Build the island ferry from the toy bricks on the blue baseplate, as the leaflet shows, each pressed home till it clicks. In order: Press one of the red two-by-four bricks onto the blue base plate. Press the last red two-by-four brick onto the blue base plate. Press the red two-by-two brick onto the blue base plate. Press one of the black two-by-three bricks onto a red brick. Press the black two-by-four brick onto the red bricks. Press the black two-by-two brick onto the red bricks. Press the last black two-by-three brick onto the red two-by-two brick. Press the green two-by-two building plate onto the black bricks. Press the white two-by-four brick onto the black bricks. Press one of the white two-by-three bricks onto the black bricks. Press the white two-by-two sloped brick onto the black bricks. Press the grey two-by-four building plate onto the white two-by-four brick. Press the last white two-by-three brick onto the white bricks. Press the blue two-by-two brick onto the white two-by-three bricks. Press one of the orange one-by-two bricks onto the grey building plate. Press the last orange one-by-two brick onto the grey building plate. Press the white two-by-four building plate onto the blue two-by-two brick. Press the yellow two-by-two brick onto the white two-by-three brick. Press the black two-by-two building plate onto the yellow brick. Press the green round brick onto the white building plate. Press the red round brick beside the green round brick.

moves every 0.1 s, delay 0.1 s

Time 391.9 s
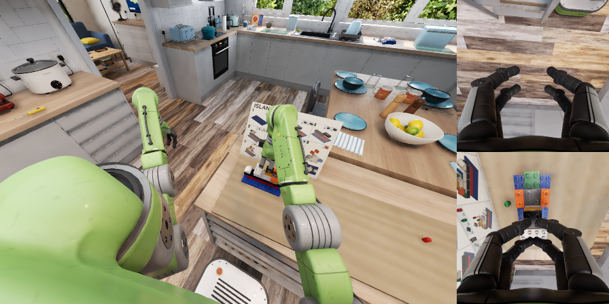C548 R544636348500600500457500409007t518490647i518513647m482506645r482495645e548595274 L428635372500600500458500409043t518530646i518471646m482470646r482530647e451598303

R500501498
hold
R500500498
Rt500511496i500485494m500489495r500511495
R501500498t500507497i500490496m500494497r500506497
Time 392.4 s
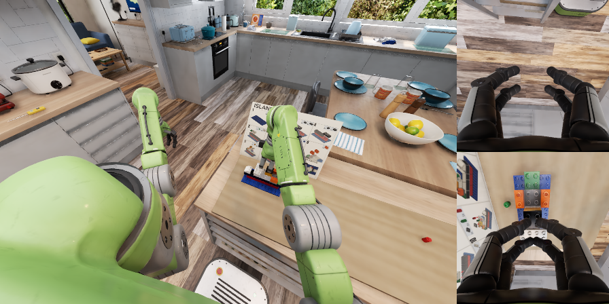C548 R544637348500600500457500409007t518490647i518513647m482506645r482495645e548596273 L428635372500600500458500409043t518530646i518471646m482470646r482530647e451598303

hold
R500500499t500508497i500489496m500492497r500508497
R500501499t500509496i500487495m500490496r500510496
R500502499t500510496i500486494m500489495r500511495
